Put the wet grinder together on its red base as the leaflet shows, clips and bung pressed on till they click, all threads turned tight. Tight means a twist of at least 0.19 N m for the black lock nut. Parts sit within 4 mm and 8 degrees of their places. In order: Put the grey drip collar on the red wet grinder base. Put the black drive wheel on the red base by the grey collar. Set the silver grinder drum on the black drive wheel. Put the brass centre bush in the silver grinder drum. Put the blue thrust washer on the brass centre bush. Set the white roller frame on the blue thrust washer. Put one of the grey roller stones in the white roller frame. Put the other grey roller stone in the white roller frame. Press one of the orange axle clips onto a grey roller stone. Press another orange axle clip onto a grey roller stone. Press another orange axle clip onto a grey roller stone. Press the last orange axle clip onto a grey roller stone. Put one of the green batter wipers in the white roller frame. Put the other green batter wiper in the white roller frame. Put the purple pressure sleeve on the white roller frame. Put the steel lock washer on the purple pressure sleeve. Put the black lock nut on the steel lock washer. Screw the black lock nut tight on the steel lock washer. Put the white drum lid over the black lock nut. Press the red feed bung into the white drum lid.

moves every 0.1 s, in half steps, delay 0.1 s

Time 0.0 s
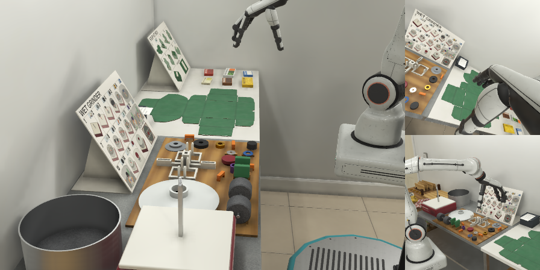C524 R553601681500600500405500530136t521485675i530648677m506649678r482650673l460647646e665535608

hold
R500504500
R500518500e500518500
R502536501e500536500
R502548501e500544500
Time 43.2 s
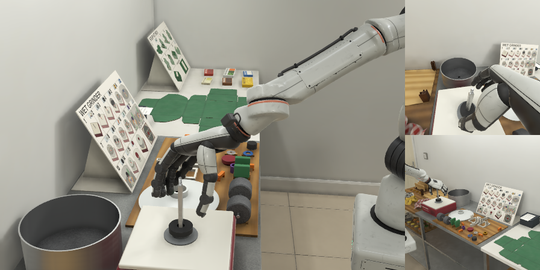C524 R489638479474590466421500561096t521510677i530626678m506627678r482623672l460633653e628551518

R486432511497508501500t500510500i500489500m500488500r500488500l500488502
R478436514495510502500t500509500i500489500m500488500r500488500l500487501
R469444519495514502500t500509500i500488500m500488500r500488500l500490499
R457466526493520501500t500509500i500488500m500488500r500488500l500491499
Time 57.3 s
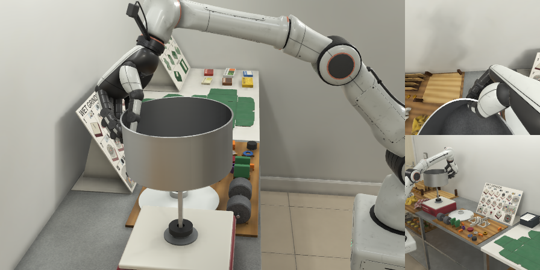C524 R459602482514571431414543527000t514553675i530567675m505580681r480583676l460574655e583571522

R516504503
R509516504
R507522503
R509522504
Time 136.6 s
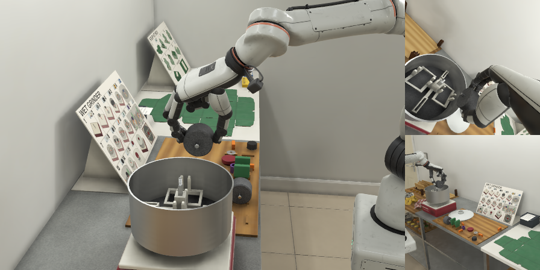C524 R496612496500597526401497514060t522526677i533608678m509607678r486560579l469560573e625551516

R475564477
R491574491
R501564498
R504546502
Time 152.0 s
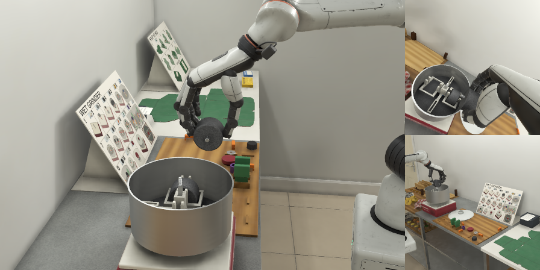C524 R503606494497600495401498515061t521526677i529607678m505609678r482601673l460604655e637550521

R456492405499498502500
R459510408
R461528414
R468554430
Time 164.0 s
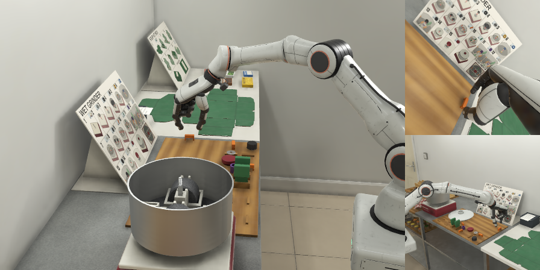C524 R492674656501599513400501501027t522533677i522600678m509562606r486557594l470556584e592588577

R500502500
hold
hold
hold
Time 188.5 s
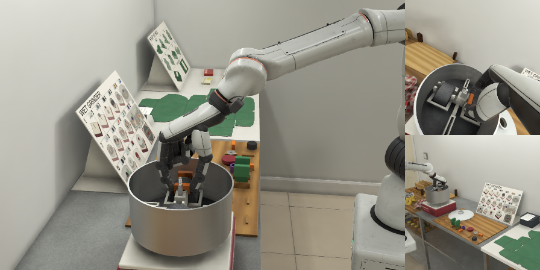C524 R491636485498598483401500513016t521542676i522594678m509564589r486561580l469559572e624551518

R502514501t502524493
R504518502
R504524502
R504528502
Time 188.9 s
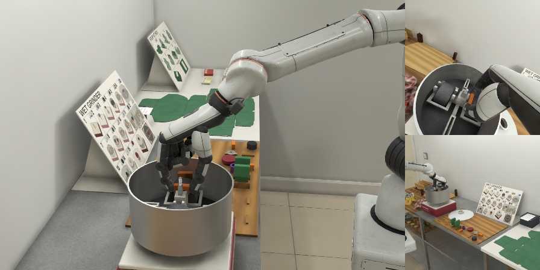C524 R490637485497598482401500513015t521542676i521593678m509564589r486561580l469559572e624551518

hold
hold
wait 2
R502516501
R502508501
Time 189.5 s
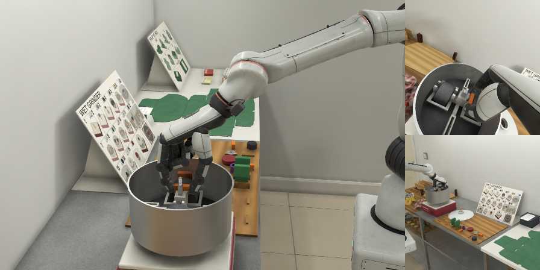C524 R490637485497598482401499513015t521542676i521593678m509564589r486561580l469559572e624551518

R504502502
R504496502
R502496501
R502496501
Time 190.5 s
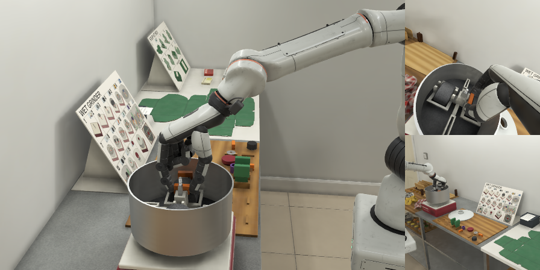C524 R490636484498598483401500513016t521542677i521594678m509564588r486561579l469559572e624551518

R501488503t500506499i501494499m500500501r500500501l501500501
R501486503t500505499i500495499m500499503r500500502l501499502
Rt500504499i500496499m500499505r500499504l501499503
R504490502t500503499i500496499m500499505r500498504l501498504
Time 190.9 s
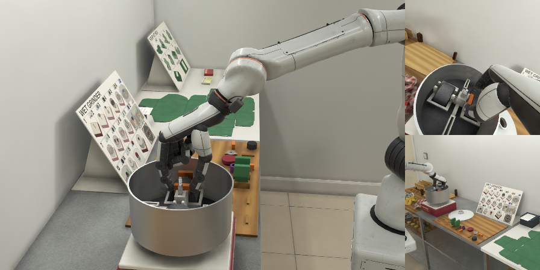C524 R490635485498598483401500513017t521541677i521594678m509563590r486561581l469559573e625551518

Ri500497499m500500505r500498504l501499504
Rm500500505r500499504l501499504
Rm500500505r500499504l501499503
Rt500502500m500500504l501499503
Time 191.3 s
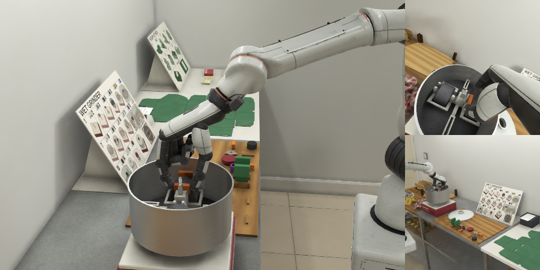C524 R491634484498598483401500513017t521541677i521595678m509562597r486558586l470557578e625551518

Rm500500503r500500502
Rm500500503r500500502
Ri501497499l500500501
Rl500500501
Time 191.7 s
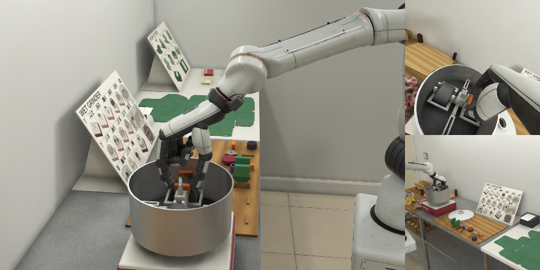C524 R491634485498598483401500513017t521540677i521595678m509562601r486558590l470556581e625551518

Ri500498500r500500501
hold
R502488501t500501500i500499500
R502472501t500499500i500499499r500500499
R503448508500502500500i500500499
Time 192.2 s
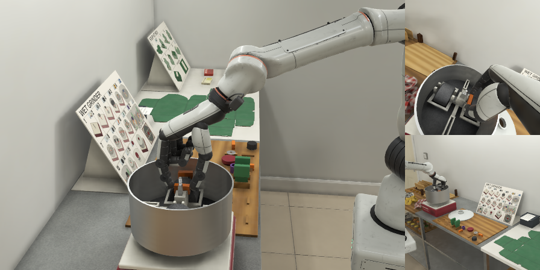C524 R491633484498598483401501513017t521540677i521595678m509562601r486558590l470556582e625551519

R506428516500504500500t500494500i500504500m500500501r500500501
R512428536501510498500m500500502r500499502l500500502
R518448566502516496500i500502501m500500503r500500503
R522474590504522495500r500500502l500500502
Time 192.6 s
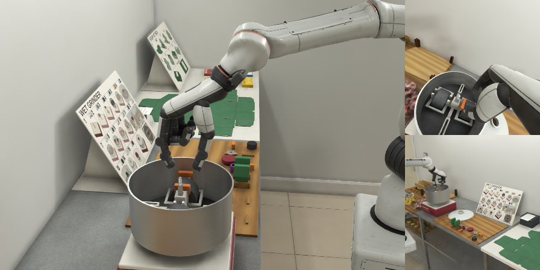C524 R492619490498599483402501518024t521535677i522598678m509562603r486557591l469556583e630550520

R527498603504528495500m499500502r500500502
R528516606504530495500
R526526605504528495500
R525532604505528494500
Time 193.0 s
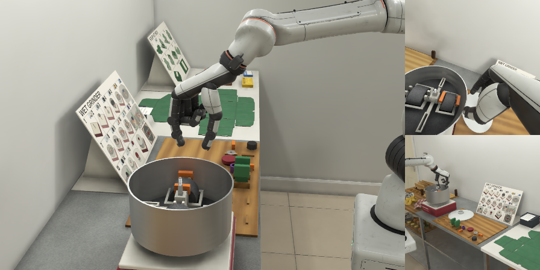C524 R498620512497599485408503538024t521535677i522598679m509561605r486557594l469556584e636550522

R527538603505528494500
R527540603507528494500
R527540603507528494500
R526540602506528496500
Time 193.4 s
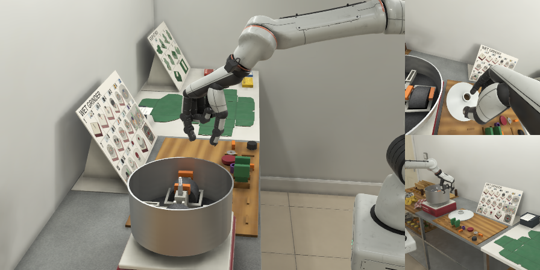C524 R504627534498599488418505557024t521535677i522598679m509561605r486557594l469556584e638550522

R526540602506528496500
R526540600507528494500
R526540600507528494500
R526542602507530494500
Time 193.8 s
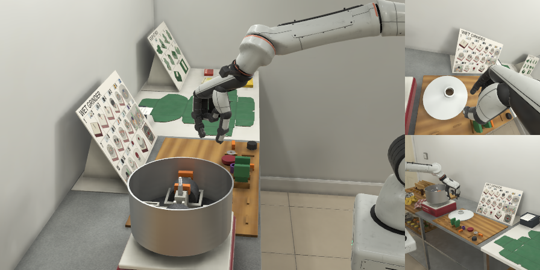C524 R509636556499600491431506573024t521535677i522598679m509561605r486557594l469556584e636550523

R525542604506530496500
R526540602506528496500
R527540603507528494500
R526540602507528494500
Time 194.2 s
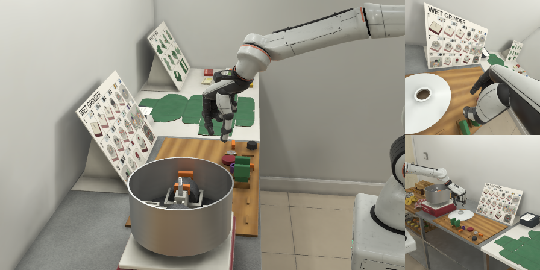C524 R515645578500600493449506586024t521535677i522598679m509561605r486557594l469556584e630550526

R525540599506528496500
R527540603506530496500
R526540600507528494500
R526540602507528494500
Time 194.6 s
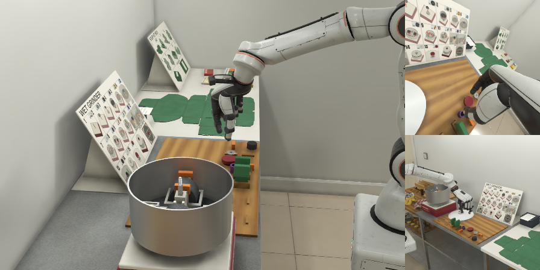C524 R521653600502600495469505595024t521535677i522598679m509561605r486557594l469556584e621552532

R525542599506528496500
R526544600506528496500
R525546598506528496500
R524548595506526496500
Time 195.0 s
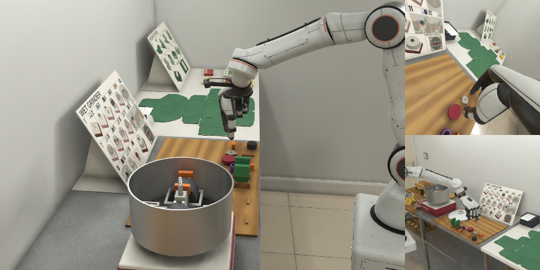C524 R527662622505600497489504599024t521535677i522598679m509561605r486557594l469556584e611557541

R521548587506524496500
R519546568506520496500
R512538541505512498500
R507524519
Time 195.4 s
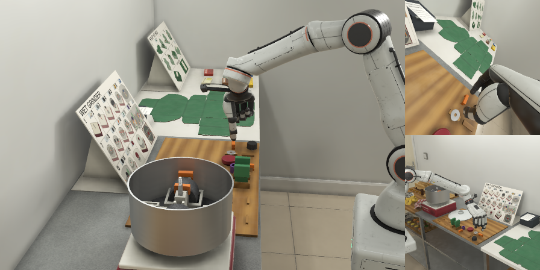C524 R531672639507600498505502600024t521535677i522598679m509561605r486557594l469556584e604563550

hold
hold
hold
R500500500
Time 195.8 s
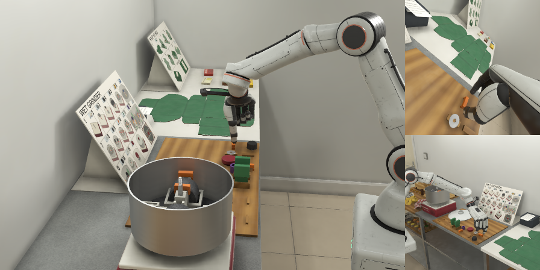C524 R531674641507600499506501600024t521535677i522598679m509561605r486557594l469556584e603563551

hold
hold
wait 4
R503498497
hold
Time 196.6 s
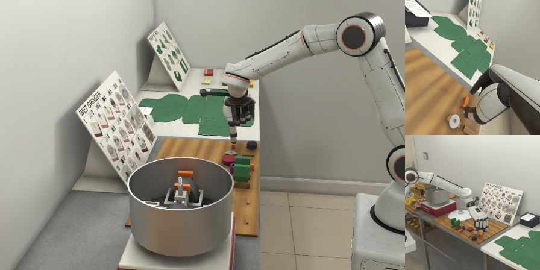C524 R531675641507600499506501600024t521535677i522598679m509561605r486557594l469556584e603563551

hold
hold
R501508498
R501518498500498500500
R503526499500496500500
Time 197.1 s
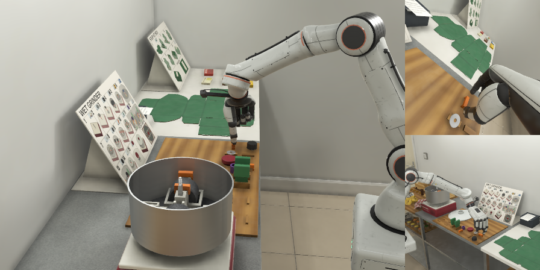C524 R531677640507600499506501600024t521535677i522598679m509561605r486557594l469556584e602564551

R503526499500496500500
R503522499
R503514499
hold
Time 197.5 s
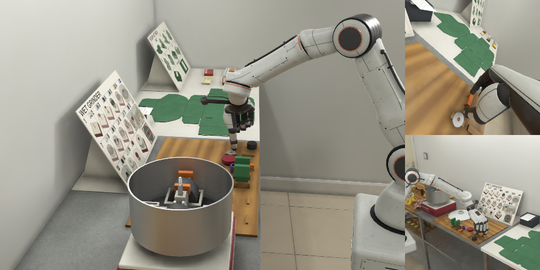C524 R531682640508600499504501600024t521535677i522598679m509561605r486557594l469556584e601565552

R501500498
R501498498
hold
Rt500505499i499495499
Rt500507499i499493499
Rt500506500i500494500
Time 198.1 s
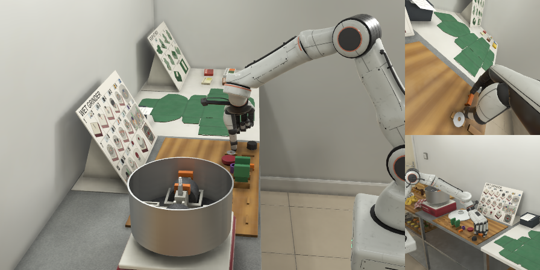C524 R531682640507600499504501600020t521537677i521596678m509561605r486557594l469556584e601565552

Ri500495500
Rt501502499i501496499r500500499
Rt501507498i501492498m500500496r500500496l501500497
Rt501512497i501489497l501501496
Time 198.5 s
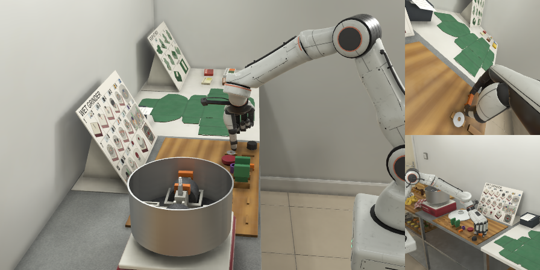C524 R531682640507600499504501600017t521539676i522593678m509562604r486557592l470556583e601565552

Rm500500495r500500496
Rt501513497i501488497m500500495r500500496l501501497
Rr500500496l501501497
Rm500500496r499501496l500501497
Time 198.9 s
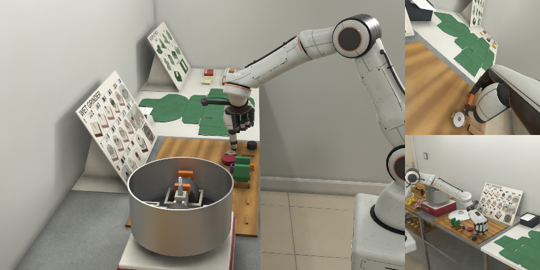C524 R531682640507600499504501600016t521540676i521592678m509562598r486557587l470557578e601565552

R503496499m500500496r499501496l500501497
R501482498
R501468494500498500500m500500496r500501496l500501497
R495456473500494500500
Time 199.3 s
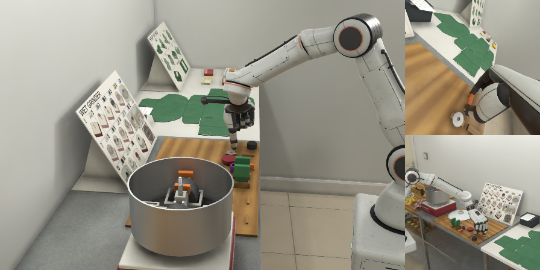C524 R531679640507600499503501600016t521540676i521592678m509562593r486558583l469559575e602564551

R490452449500488500500i502488497m500501497r500501497l500501497
R483448426500482500500m500502498r500502498
R481448412500478500500
R480452405500476500500
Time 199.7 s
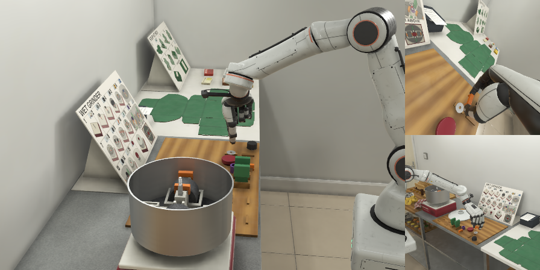C524 R527668625507600501491500600017t521540676i522592678m509564590r486560579l469560572e609558542

R480454400498474499500
R479456402496474498500
R477456401496476498500
R480458400498476499500
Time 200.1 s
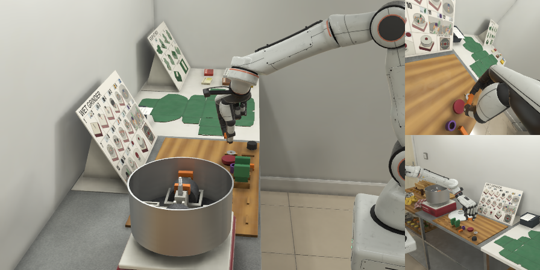C524 R522658604507600503472499596017t521540676i522592678m509564590r486560579l469560572e618553532

R480460400497474501500
R477460401496474500500
R477458401496474498500
R479458402496476498500
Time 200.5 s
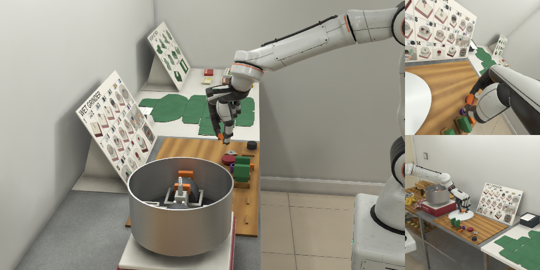C524 R517649583507600505454499589017t521540676i522592678m509564590r486560579l469560572e626551526

R478458400496474500500
R478460400496474500500
R477460401498474499500
R477458401498474499500
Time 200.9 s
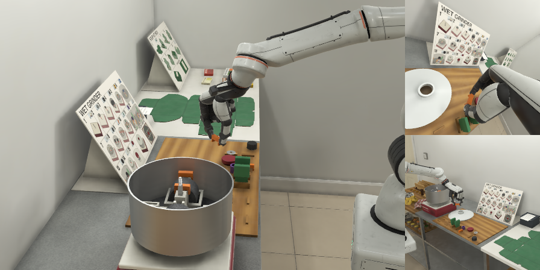C524 R511640561506600506438499579017t521540676i522592678m509564590r486560579l469560572e632550523

R477458401496474500500
R479460402496476500500
R477458401497476501500
R477456401498474499500
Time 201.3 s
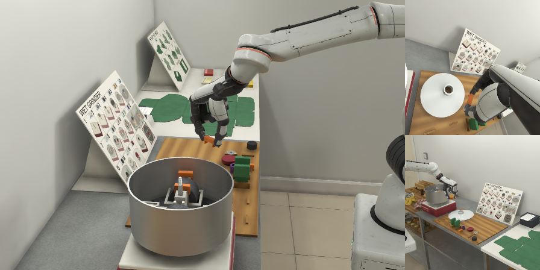C524 R506631539505600507425499566017t521540676i522592678m509564590r486560579l469560572e633550522

R478458404496474498500
R477458401496474500500
R477458401497474501500
R477460401498474499500
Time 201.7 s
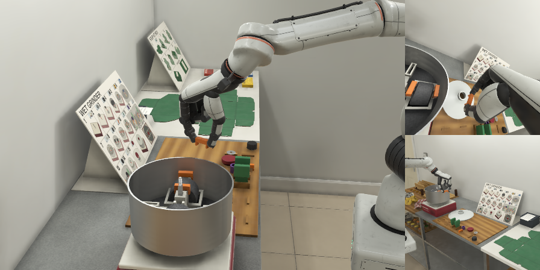C524 R501622518504600508413500550017t521540676i522592678m509564590r486560579l469560572e631550520

R477460401496474498500
R478462400496474500500
R476468399497474501500
R476480399497474501500
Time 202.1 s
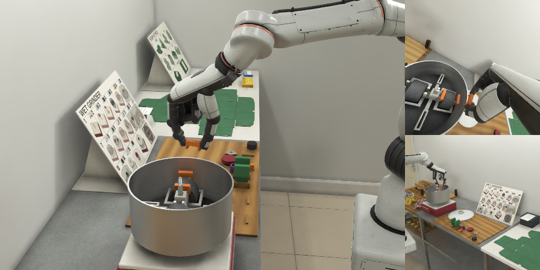C524 R495615496503600508405500532017t521540676i522592678m509564590r486560579l469560572e625551517

R477492397497474501500
R479516407497476501500
R480542418497478501500
R488566446496484500500
